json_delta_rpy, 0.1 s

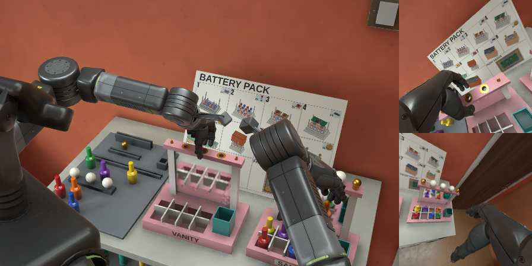R 459 -292 343, -1 0 -100, 96 -26 0, 96, tips 15 -12 123, 21 106 124, 4 106 125, -13 107 122, -28 104 102. L 570 77 222, 2 -1 -100, -92 -39 -1, 43, tips 15 -18 124, 23 -76 126, 6 -76 125, -10 -40 65, -21 -39 59. Camera -201 -626 1039, 59 55 -59, 68 -73 -1

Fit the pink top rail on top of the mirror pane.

{"left": {"position": {"x": -0.2, "y": 0.2, "z": 4.8}, "grip": 0.43, "thumb": {"thumb_x": -0.1, "thumb_y": -1.4, "thumb_z": 0.0}, "index": {"index_x": 0.0, "index_y": 2.0, "index_z": -0.5}, "middle": {"middle_x": 0.3, "middle_y": 1.5, "middle_z": -0.7}}}
